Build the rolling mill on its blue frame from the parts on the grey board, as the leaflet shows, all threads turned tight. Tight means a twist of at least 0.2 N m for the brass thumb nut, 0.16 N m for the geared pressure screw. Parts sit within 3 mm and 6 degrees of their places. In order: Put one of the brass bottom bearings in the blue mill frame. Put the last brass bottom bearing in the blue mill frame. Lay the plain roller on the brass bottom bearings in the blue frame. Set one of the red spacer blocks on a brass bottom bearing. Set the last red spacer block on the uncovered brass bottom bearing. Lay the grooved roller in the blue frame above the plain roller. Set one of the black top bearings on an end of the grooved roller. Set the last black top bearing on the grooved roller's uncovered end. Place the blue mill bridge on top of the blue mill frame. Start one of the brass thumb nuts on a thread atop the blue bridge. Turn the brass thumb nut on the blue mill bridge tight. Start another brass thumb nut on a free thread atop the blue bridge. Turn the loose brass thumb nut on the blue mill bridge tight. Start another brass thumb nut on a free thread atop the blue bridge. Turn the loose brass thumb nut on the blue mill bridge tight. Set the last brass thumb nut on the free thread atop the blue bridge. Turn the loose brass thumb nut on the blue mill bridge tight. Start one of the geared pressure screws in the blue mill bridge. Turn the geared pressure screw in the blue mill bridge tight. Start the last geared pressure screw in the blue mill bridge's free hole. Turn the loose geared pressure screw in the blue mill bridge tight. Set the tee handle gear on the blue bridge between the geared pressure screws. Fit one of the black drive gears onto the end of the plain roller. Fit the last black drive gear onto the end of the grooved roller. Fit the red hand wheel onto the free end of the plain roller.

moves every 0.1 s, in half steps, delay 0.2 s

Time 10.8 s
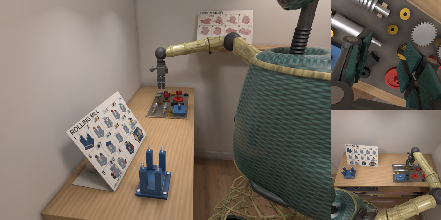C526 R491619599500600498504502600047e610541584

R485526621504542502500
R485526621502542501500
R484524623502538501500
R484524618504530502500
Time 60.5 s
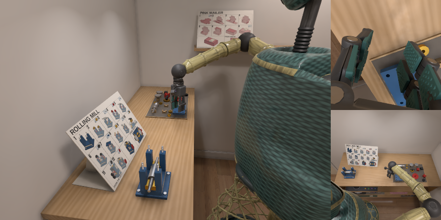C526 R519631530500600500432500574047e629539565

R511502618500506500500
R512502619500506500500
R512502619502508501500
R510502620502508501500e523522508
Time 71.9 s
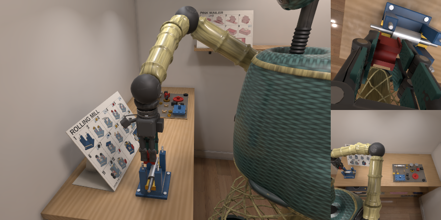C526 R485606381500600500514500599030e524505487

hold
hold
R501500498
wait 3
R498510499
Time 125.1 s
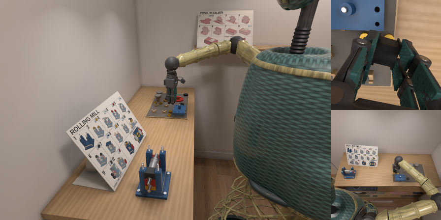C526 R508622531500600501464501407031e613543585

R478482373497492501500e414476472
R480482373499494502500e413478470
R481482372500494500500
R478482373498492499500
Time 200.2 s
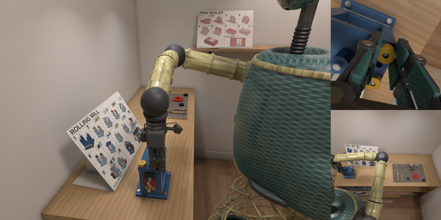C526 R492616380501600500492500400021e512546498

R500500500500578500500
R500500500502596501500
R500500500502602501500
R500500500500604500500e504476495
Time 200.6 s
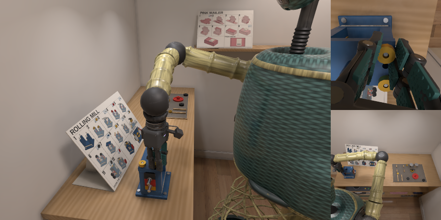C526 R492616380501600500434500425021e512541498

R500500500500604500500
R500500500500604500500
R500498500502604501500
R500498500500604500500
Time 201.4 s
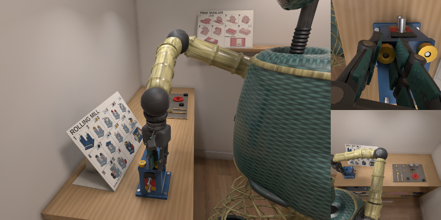C526 R492616380500600500426500568021e516527494

R501498498500604500500
R501498498500604500500
R501498498500604500500
R501498498500604500500
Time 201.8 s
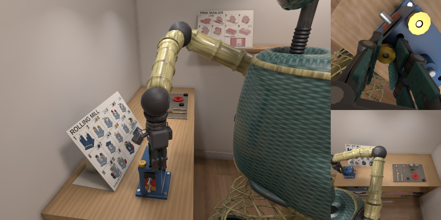C526 R492616380500600500497500600021e518518491

R501498498500604500500
R501498498500604500500
R501498498500604500500
R501498498500604500500
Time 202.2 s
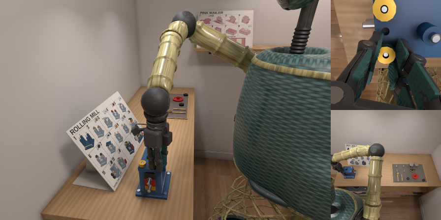C526 R492616380500600500561500579021e522507485

R501498498500602500500
R501498498500596500500
R501498498500578500500
R501496498500554500500
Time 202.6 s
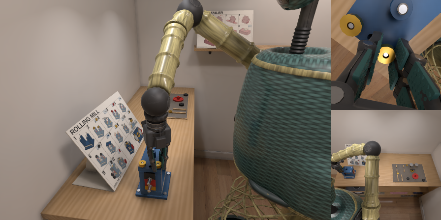C526 R492616380500600500599500514021e528496477

R501496498500526500500
hold
hold
R501496498500498500511
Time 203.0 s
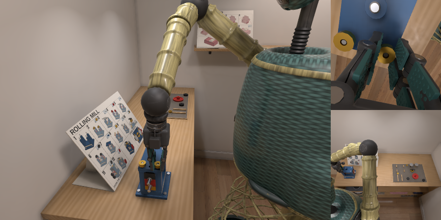C526 R492616380500600500599500488021e530492473

hold
hold
hold
R499500502500494500500
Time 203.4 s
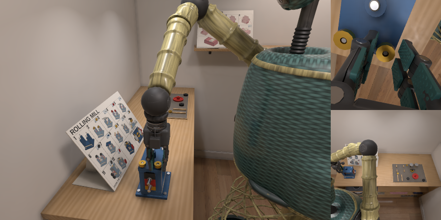C526 R492616380500600500599500489032e530492473

R500500500500474500500
R500500500500450500500
R500500500500424500500
R500502500500404500500
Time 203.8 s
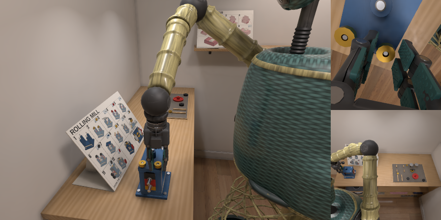C526 R492616380500600500600500509032e528495476

R500502500500398500500
R500500500500398500500
R500500500500398500500
R500502500502398501500
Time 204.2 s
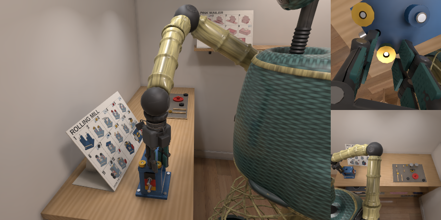C526 R492616380500600500559500581032e522507485

R500500500502398501500
R500500500500398500500
R500500500500396500500
R500500500500398500500
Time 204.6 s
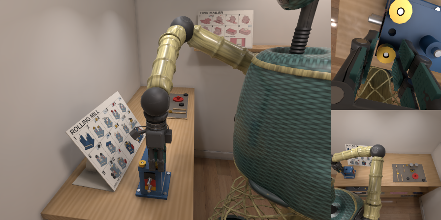C526 R492616380500600500494500600032e518518491

R500500500500398500500
R500502500500396500500
R500502500500398500500
R503500499500398500500
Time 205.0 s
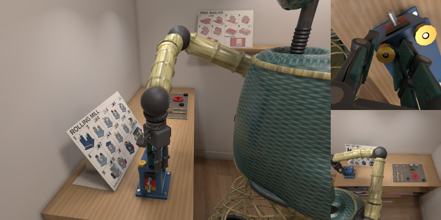C526 R492616380500600500425500566032e515527494

R501500498500398500500
R500500500500398500500
R500500500500396500500
R500500500500398500500
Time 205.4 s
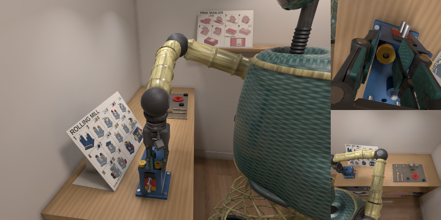C526 R492616380500600500401500485032e514535497

R500500500500398500500
R500500500500396500500
R500500500500398500500
R500500500500404500500
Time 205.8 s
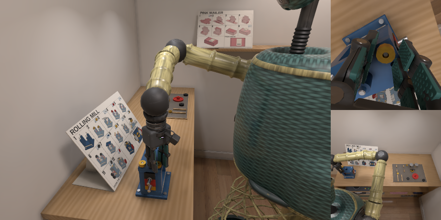C526 R492616380501600500434500425032e512541498

R500500500500424500500e496524500
R500500500502448501500
R501500498500474500500
R503500499500492500500
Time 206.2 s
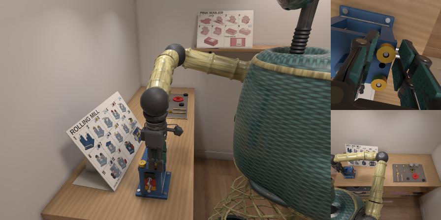C526 R492616380501600500486500401032e512546498

hold
R500500500
R500500500500502500480
hold
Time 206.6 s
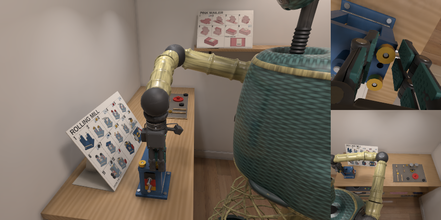C526 R492616380501600500489500401032e512546498

hold
hold
R500500500500506500500
R500500500500526500500
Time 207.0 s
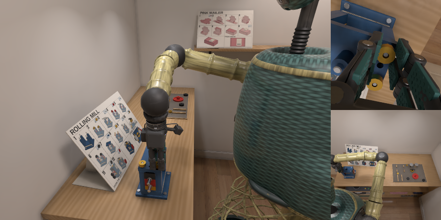C526 R492616380500600500488500401021e512546498

R500500500500550500500
R500500500500576500500
R500500500500594500500
R500500500500602500500
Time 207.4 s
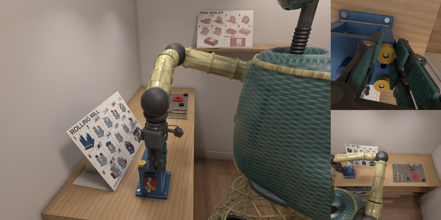C526 R492616380501600500454500411021e512543498

R500500500500604500500e504476495
R500500500500602500500
R500500500500602500500
R500500500500602500500
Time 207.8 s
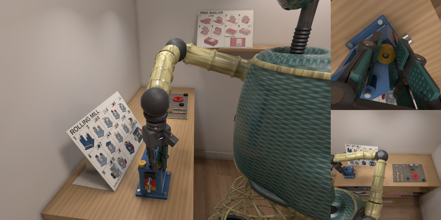C526 R492616380501600500402500479021e513537497

R500498500500604500500
R500498500500604500500
R500498500500602500500
R500498500500602500500e508468488
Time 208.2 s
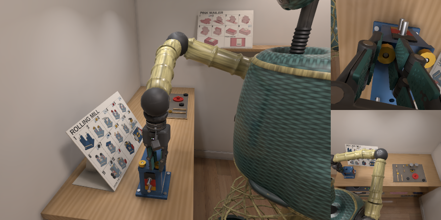C526 R492616380500600500411500546021e515529495

R500498500500602500500
R500498500500602500500
R501498498500604500500
R501498498500604500500
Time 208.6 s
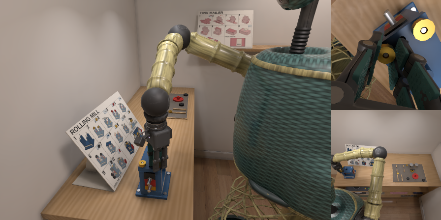C526 R492616380500600500479500598020e517521492

R501498498500602500500
R501498498500602500500
R501498498500604500500
R501498498500602500500
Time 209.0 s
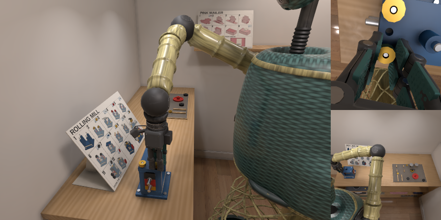C526 R492616380500600500555500584020e520511487

R501498498500602500500
R501498498500602500500
R501498498500596500500
R501498498500576500500
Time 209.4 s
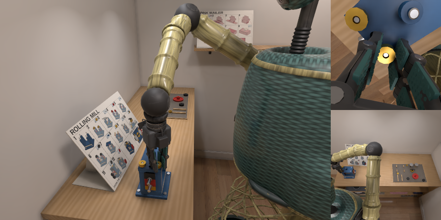C526 R492616380500600500595500530020e525500480

R501498498500554500500
R501498498500528500500
hold
hold
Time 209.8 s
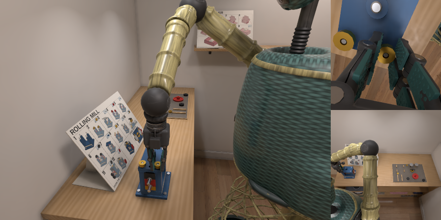C526 R492616380500600500599500487020e529493475

R501496498500498500511
hold
hold
hold
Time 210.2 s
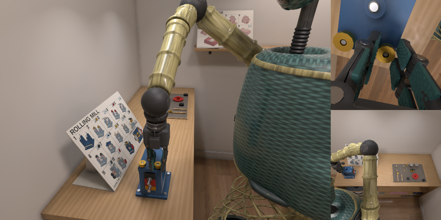C526 R492616380500600500599500488032e529493475

R500500500500494500500
R500500500500474500500
R500500500500450500500
R499502502500424500500
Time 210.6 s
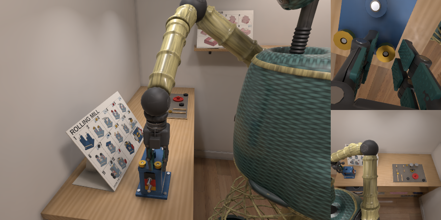C526 R492616380500600500600500502032e528494476

R500502500500406500500
R500500500500398500500
R500500500500396500500
R500500500500398500500
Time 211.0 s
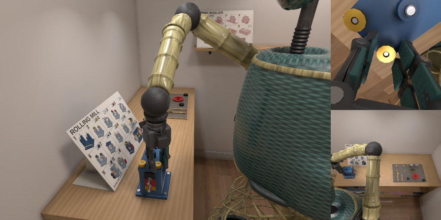C526 R492616380500600500580500559032e523505484

R500502500502398501500
R500500500500398500500
R500500500500398500500
R500500500500398500500
